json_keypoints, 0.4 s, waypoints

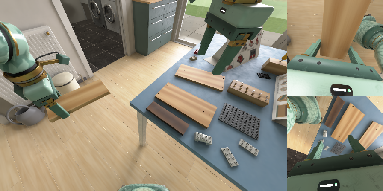R 452 -177 321, 0 -1 -100, 100 7 0, 81. L 399 280 181, 1 0 -100, -79 -62 0, 85. Base. Head 0 50. Camera 190 1 482, 64 0 -77, 0 -100 0
{"right": {"points": [451.9, -176.6, 441.1, 401.1, -181.0, 321.3, 502.1, -174.0, 321.0]}, "left": {"points": [398.4, 280.8, 300.9, 358.3, 248.2, 180.6, 440.5, 312.8, 181.1]}, "base": [0.0, 0.0, 0.000], "head": [-0.001, 0.874]}

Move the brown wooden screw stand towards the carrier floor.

{"right": {"points": [451.8, -178.1, 441.0, 401.0, -182.3, 321.1, 502.0, -175.3, 320.8]}, "left": {"points": [398.2, 279.8, 301.6, 362.2, 250.2, 181.4, 436.5, 308.6, 181.9]}, "base": [-9.2, -56.5, -0.008]}
